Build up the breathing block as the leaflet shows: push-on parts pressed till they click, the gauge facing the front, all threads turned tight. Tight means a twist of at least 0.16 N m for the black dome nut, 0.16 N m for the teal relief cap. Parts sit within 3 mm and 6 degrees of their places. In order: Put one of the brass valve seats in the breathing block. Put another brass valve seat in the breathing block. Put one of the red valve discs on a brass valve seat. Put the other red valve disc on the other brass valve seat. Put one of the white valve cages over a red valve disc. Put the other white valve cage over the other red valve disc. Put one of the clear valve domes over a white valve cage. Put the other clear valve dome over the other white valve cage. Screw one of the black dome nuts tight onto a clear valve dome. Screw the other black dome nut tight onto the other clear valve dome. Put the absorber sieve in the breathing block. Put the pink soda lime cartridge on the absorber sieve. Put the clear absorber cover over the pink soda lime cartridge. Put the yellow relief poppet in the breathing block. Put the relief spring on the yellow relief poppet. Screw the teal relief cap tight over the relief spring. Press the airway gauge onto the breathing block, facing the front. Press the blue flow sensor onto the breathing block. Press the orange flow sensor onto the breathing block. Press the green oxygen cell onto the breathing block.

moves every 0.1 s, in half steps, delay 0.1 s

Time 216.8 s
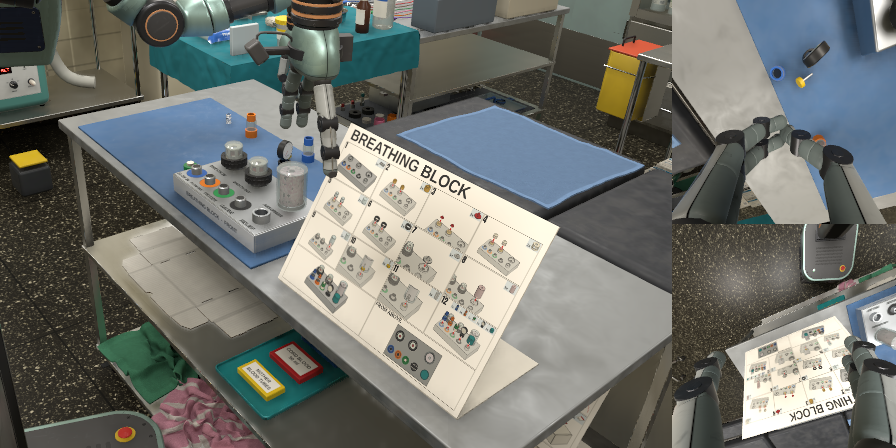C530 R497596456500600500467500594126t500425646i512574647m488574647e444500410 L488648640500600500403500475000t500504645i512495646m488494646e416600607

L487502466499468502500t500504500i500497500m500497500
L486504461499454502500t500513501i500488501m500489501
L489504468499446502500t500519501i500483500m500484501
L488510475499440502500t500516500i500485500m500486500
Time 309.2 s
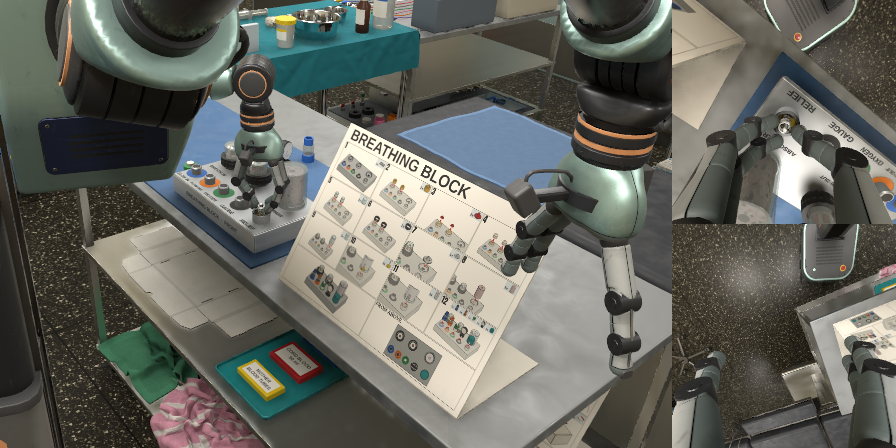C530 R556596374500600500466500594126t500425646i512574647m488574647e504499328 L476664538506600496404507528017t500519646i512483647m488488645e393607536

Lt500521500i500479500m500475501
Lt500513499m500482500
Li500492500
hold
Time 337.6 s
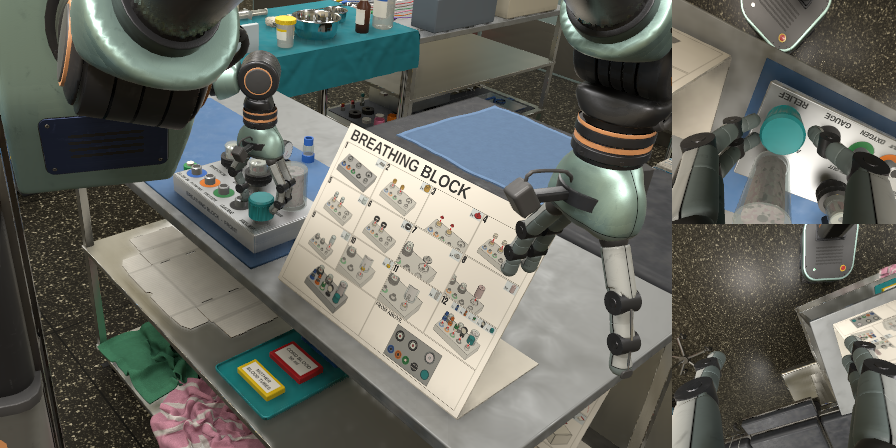C530 R556596374500600500466500594126t500425646i512574647m488574647e504499328 L475663537502600497404503529051t500535645i512466647m488467647e395609534

L500498497500404500500
L498498496501416498500
L497498498501448498500
L497498500500480500500
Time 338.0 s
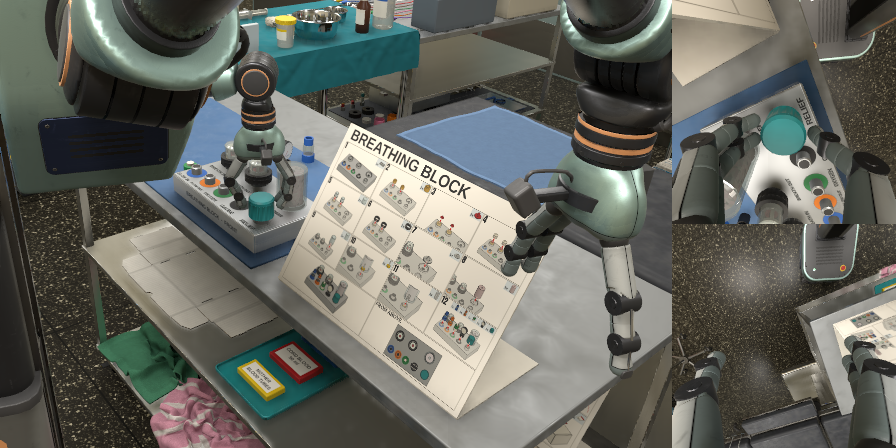C530 R556596374500600500466500594126t500425646i512574647m488574647e504499328 L476662536504600499404503473051t500535645i512466647m488467647e394609533

hold
hold
Lt500496500i500505500m500504500
Lt500495500m500505500
Li500505500m500505500
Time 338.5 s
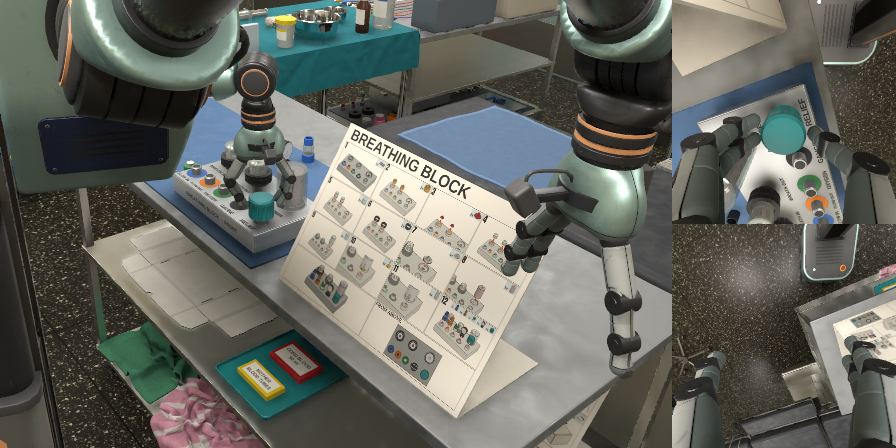C530 R556596374500600500466500594126t500425646i512574647m488574647e504499328 L476663537503600499404503471048t500533645i512468647m488468647e394609533

Lt500495500i500505500m500505500
Lt500501500i500506500m500505500
Lt500497499i500503499m500503499
Lt500490498i500507498m500507498
Lt500483496i500511497m500511497
L496498499498506499500t500482495i500512497m500512497
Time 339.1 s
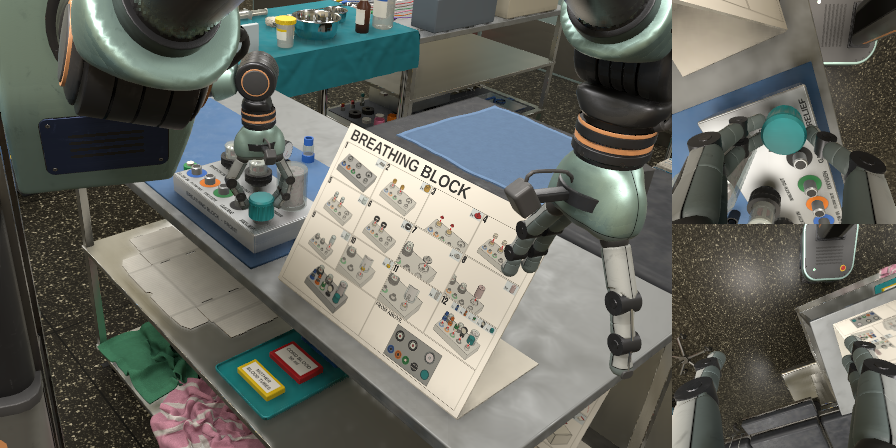C530 R557596374500600500466500594126t500425646i512574647m488574647e504500328 L476663537503600499404503471041t500530645i512472647m488472647e394609533

L497498500498532499500i500513497m500513497
L497498500500564500500t500483495
L499498502501588498500i500514496
L499498502500600500500
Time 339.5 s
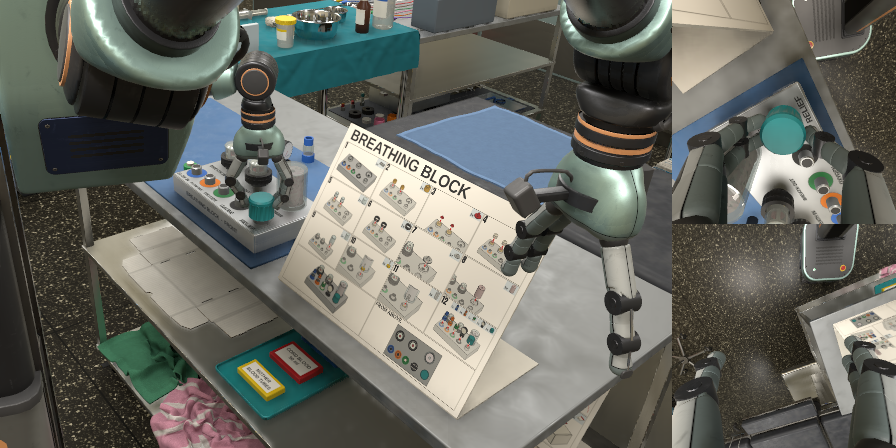C530 R556596374500600500466500594126t500425646i512574647m488574647e504500328 L475663537503600498400503502040t500529645i512472647m488472647e394608534

L499498502500606500500
L499498502500604500500
L500498500501606498500
L500498500501606498500
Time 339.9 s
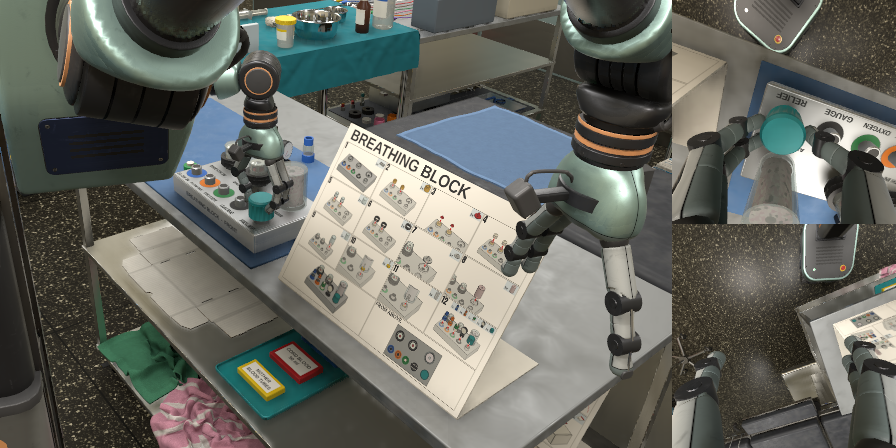C530 R556596374500600500466500594126t500425646i512574647m488574647e504500328 L476663537501600496429503570040t500529645i512472647m488473647e396610534

L500498500500608500500
L502498501500604500500
L502498501500596500500
L500498500501584498500
